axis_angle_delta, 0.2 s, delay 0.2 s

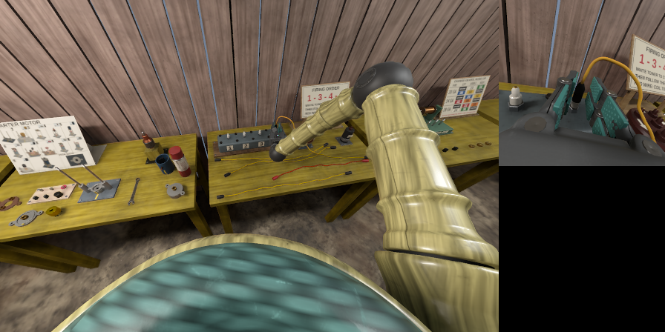R 958 -20 933, 100 8 -5, 8 -100 1, 25. Base. Camera 127 12 1548, 63 10 -77, 16 -99 0

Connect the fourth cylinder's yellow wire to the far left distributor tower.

position: -6.0 -3.7 0.6; rotation: -0.49 0.77 0.40 12.2
base: 0.0 0.0 0.0
